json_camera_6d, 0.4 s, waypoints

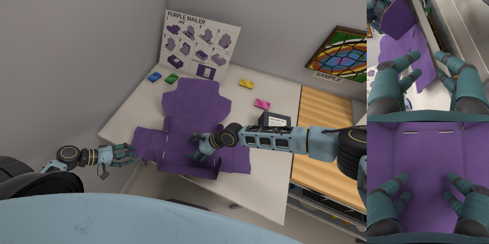R 41 119 709, -57 34 75, 16 -84 51, 62, tips 19 -39 131, 19 39 131, -19 37 131, -19 -39 131. L -222 141 681, 77 8 63, -52 65 55, 22, tips 18 19 131, 19 -20 131, -19 -19 131, -19 20 131. Base. Head 13 59. Camera 1516, 0 -52 -85
{"right": {"position": [0.041, 0.119, 0.709], "rotation": [-0.808, -0.410, -0.423, 0.162, -0.845, 0.510], "gripper": 0.062, "thumb": [0.019, -0.039, 0.131], "index": [0.019, 0.039, 0.131], "middle": [-0.019, 0.037, 0.131], "ring": [-0.019, -0.039, 0.131]}, "left": {"position": [-0.222, 0.141, 0.681], "rotation": [0.365, 0.757, -0.542, -0.524, 0.648, 0.552], "gripper": 0.022, "thumb": [0.018, 0.019, 0.131], "index": [0.019, -0.020, 0.131], "middle": [-0.019, -0.019, 0.131], "ring": [-0.019, 0.020, 0.131]}, "base": [0.000, 0.000, 0.000], "head": [0.235, 1.027]}

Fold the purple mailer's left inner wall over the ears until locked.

{"right": {"position": [0.040, 0.125, 0.717], "rotation": [-0.808, -0.414, -0.420, 0.158, -0.838, 0.522], "gripper": 0.062, "thumb": [0.019, -0.039, 0.131], "index": [0.019, 0.039, 0.131], "middle": [-0.019, 0.045, 0.132], "ring": [-0.019, -0.038, 0.132]}, "left": {"position": [-0.202, 0.110, 0.630], "rotation": [0.282, 0.639, -0.716, -0.206, 0.769, 0.605], "gripper": 0.022, "thumb": [0.018, 0.020, 0.131], "index": [0.019, -0.020, 0.131], "middle": [-0.019, -0.019, 0.131], "ring": [-0.019, 0.019, 0.131]}, "base": [0.001, 0.000, 0.000], "head": [0.235, 1.026]}
